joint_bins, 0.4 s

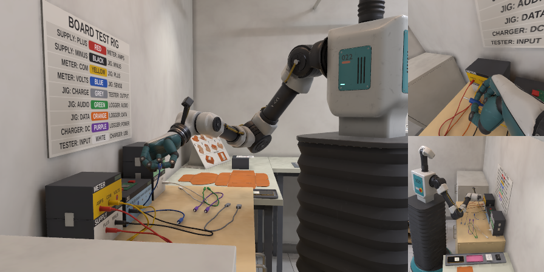R joints -6 43 119 42 -46 65, 486 -291 1041, 35 68 -64, 89 -45 0, 1, tips 18 35 106, 19 55 108, 6 45 64, -10 43 57, -22 42 52. Torso joints 449. Base. Camera 929 462 1198, -61 -79 -8, -79 62 -1

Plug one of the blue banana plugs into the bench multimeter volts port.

142 70 130 37 78 152 0 127 128 128 128 128 128 128 128 128 128 128 128 128 128 128 128 128 128 128
